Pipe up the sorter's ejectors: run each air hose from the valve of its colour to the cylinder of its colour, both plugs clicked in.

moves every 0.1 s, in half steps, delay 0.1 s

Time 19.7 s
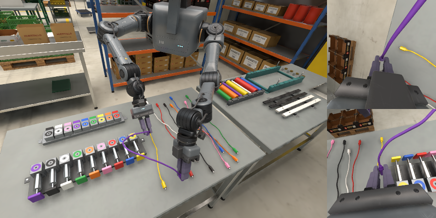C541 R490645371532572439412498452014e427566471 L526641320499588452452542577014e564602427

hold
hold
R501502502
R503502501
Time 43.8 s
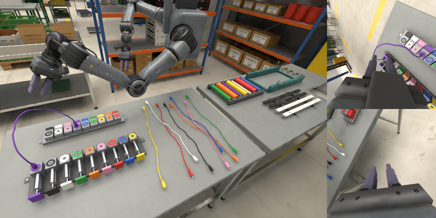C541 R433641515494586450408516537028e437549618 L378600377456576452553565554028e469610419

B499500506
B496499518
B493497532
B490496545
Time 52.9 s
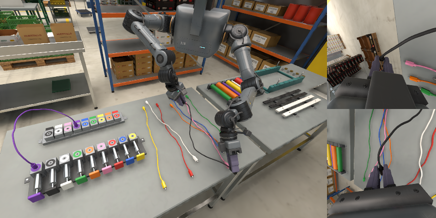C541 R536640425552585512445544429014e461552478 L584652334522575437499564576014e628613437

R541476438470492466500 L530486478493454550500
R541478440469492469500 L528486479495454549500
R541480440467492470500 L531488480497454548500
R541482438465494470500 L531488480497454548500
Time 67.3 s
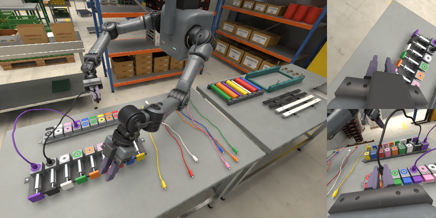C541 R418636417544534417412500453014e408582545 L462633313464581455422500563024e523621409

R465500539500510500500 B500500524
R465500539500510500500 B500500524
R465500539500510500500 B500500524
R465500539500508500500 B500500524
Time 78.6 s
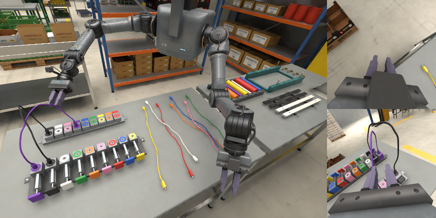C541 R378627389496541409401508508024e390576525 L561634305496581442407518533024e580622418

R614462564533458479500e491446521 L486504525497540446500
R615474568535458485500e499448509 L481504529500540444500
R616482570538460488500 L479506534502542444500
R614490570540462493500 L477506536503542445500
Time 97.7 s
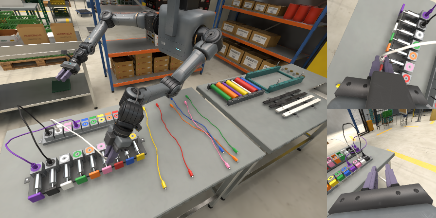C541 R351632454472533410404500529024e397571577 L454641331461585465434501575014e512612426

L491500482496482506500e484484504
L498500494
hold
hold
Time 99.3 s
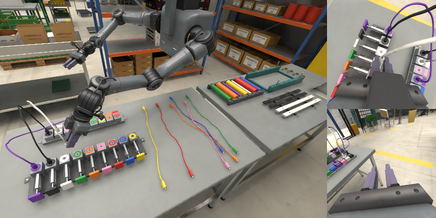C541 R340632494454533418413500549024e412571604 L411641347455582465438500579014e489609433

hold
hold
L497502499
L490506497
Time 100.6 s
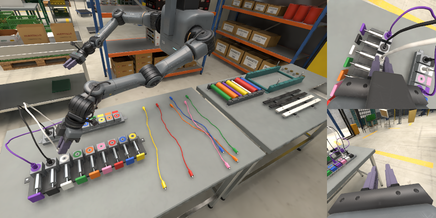C541 R340632494453533418413500549024e412571604 L404645342455582465438500579014e487601428

hold
hold
L500514500500502500500
L502528499
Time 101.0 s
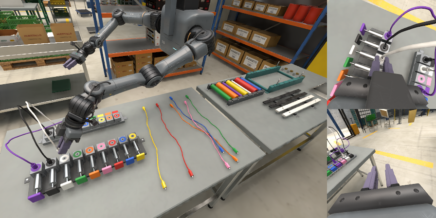C541 R340632494453533418413500549024e412571604 L404645342455582465438500579014e487601428

L502528499
L499520498
L499514498
L500512500
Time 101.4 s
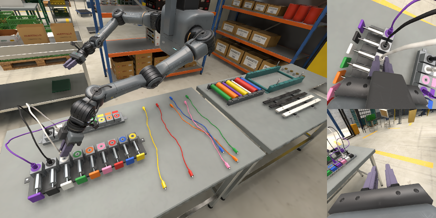C541 R340632494453533418413500549024e412571604 L404650342455582465439500579014e488602427

L503516503
L505520507501500497500
L505518507
hold
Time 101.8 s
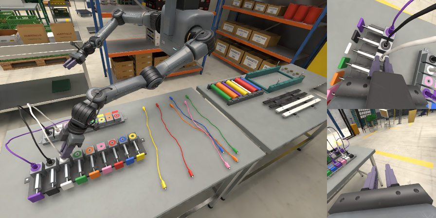C541 R340631493453533418413500549024e412571604 L404653342455582465439500579014e488603428

hold
hold
L508522510505500496500
L509532512506500493500
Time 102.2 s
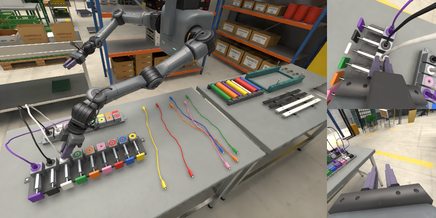C541 R340631493453533418413500549024e412571604 L404653342455582465439500579014e488603428

L512542515
R503502503 L513550518508500493500
L514556520
L515554522509502490500
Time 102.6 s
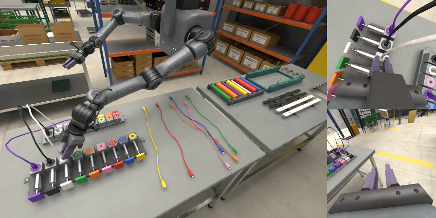C541 R340631493453533418413500549024e412571604 L404655342455582465439500579014e488604428

L515556522
hold
L515554522
hold
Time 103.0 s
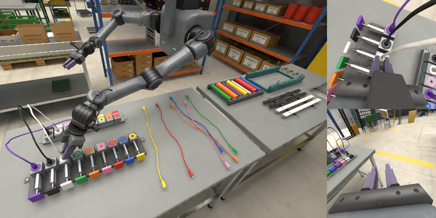C541 R340631493453533418413500549024e412571604 L404655342455582465439500579014e489604428

hold
hold
L506526511505500496500
L501504502501500502500
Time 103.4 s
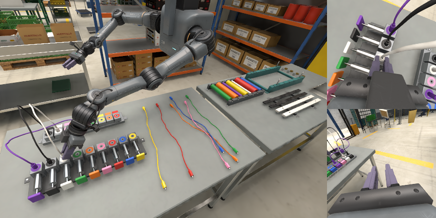C541 R340631493453533418413500549024e412571604 L404655342455582465439500579014e489604428

L497494499499500503500
L497490497
hold
hold
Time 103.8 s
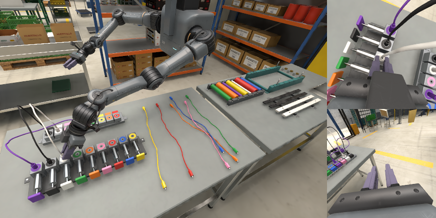C541 R340632494453533418413500549024e412572604 L404655342454582465439500579014e488603427

hold
L499498498500500500500
hold
hold
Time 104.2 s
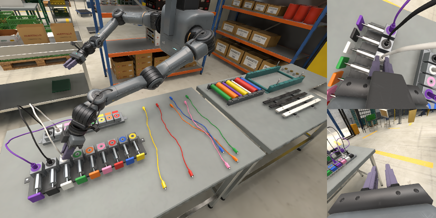C541 R340631494453533418413500549024e412571604 L404655342455582465439500579014e488602426

hold
L499500498500500500500
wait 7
L499500498500500500510
hold
hold
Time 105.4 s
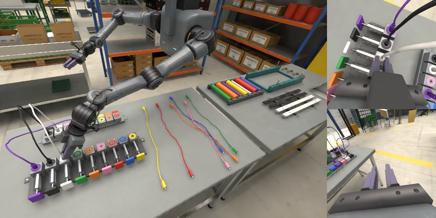C541 R340632494453533418413500549024e412571604 L404655342455583466439500579014e488602426

hold
hold
L501502502
hold
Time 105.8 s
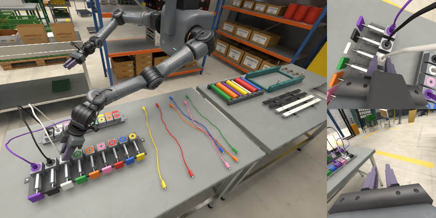C541 R340632493453533418413500549024e412571604 L404655342455582466439500579024e488602426

L507494506497500503500
L515484511
L527478522
R502502499 L533468526
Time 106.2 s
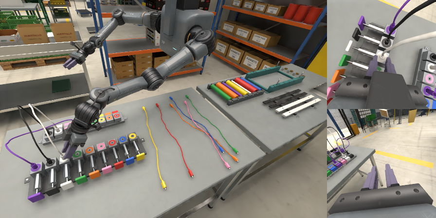C541 R340632494454533418413500549024e412571604 L407652344454581465439500579024e489606430

R510510498500496496500 L524462519495502498500
R525522497501492491500 L511456511490506495500
R556524496505486479500 L508458510476516488500
R592522493509478467504 L513462517463526482504
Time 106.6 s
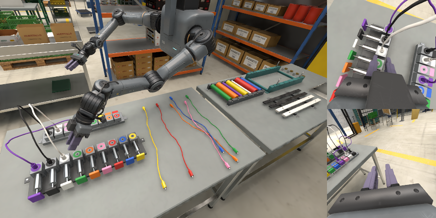C541 R345635493459536416411504545024e412572604 L411643348454580461442507581024e491613435

R609516495514474463500 L515474524457532478500
R614514496517472461500 L515480522456534474500
R611510494520474463500 L514486520456534469500
R609510495523476466500e495472491 L512488521458534469500e544534488
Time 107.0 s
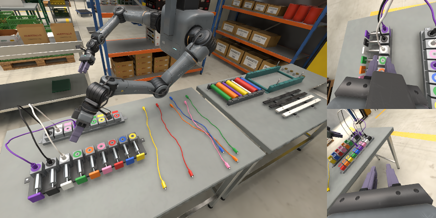C541 R369638492488553416408526529028e414568608 L415637353457573447468543584026e498623436

R607510496527478469500e491470482 L513494523460534468500
R603508500530478472500e489472470 L513496523461534465500
R603508500532480473500 L514496520463534465500
R600508499532482477500 L512496521466532466500
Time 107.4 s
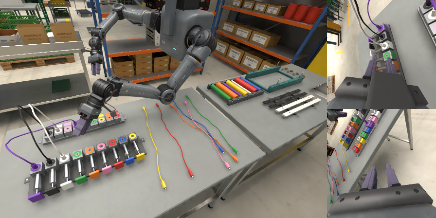C541 R392640492516569429412542521028e412562605 L418636358460565436505571570028e509629432

R584506501529486485500 L512500519472526470500
R560504501522490490500 L507500512481518477500
R530502501513494495500 L503500507491510488500
hold
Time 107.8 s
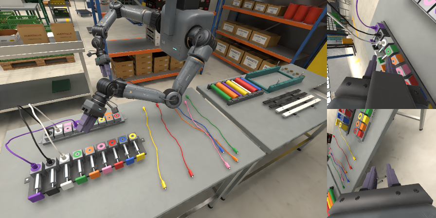C541 R408642492529578445415547522028e409558598 L420636361461561431531579552028e517630424

R502500499 L500500500500500500500
hold
hold
hold
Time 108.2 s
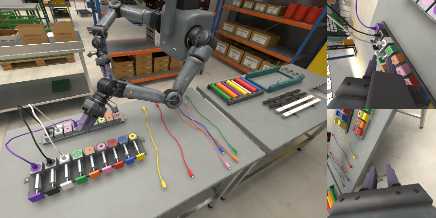C541 R409642492530579446415547522028e409558597 L420635362461561431532579552028e518630424

hold
L499498498
hold
L500500500
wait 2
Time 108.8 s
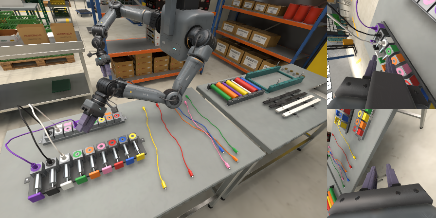C541 R409642491530579446415547522028e409558597 L420635361461561431532579552028e518630424

B499500503
B494501514
B486502530
B478503545
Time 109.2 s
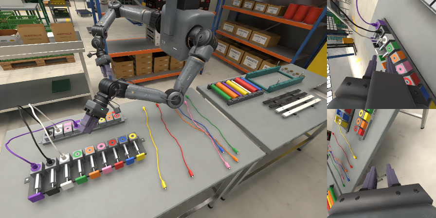C541 R411641489531579447414547520028e409558595 L425635359463561430530579553028e520630424

B473504557
B470505564
B469506566
B471507564
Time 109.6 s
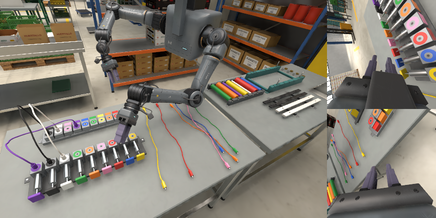C541 R430641473540579454412547504028e408558579 L468635348476561424520579557028e547630428

B474506558
B479505547
B485504533
B492502516
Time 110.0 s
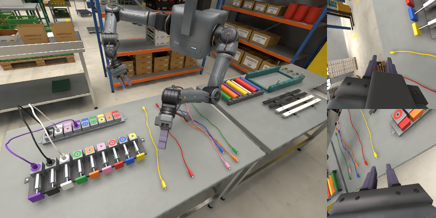C541 R451642462547579461413547489028e411558561 L509635345489561421511579560028e575630438

R496498500 B497502508
B495505516
B488509532
B482513548
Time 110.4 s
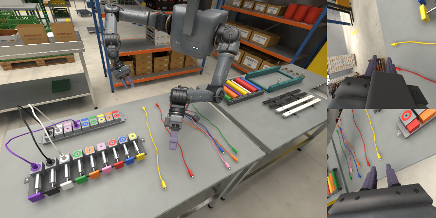C541 R456641458549579463413547485028e413558555 L520635344493561421507579560028e582630440

L509502501 B477516559
B475518564
B474519565
B475518563
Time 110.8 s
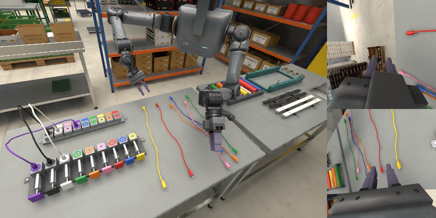C541 R484641446555579473417547469028e422558535 L568635346507561421496579561028e609630451

B478515556
B483512544
B489508529
B495503513
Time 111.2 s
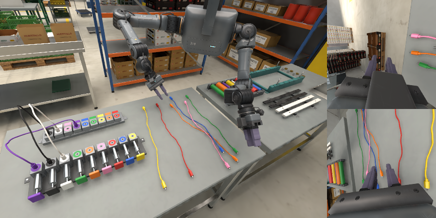C541 R508642441559579482423547457028e436558517 L606635354519561423487579560028e634630467

hold
hold
hold
hold
